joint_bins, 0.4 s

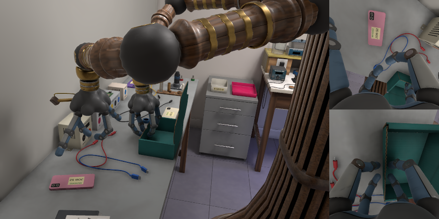R joints 26 86 -124 103 83 -59 -54, 556 -64 852, -11 0 -99, -68 73 8, 37, tips 0 -29 179, 29 0 178, 0 29 179, -29 0 179. L joints 44 81 -105 98 79 -77 -143, 685 207 953, 0 0 -100, 94 -34 0, 17, tips 0 19 163, 146 0 157, 0 -18 163, -144 0 160. Torso joints 442. Base. Camera 330 1024 1465, 13 -90 -42, -99 -16 5

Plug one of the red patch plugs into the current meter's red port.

136 147 140 145 143 119 128 49 128 128 128 128 128 128 128 128 128 128 128 128 128 129 129 129 129 127 128 23 128 128 128 128 128 128 128 128 128 128 128 128 125 128 128 128
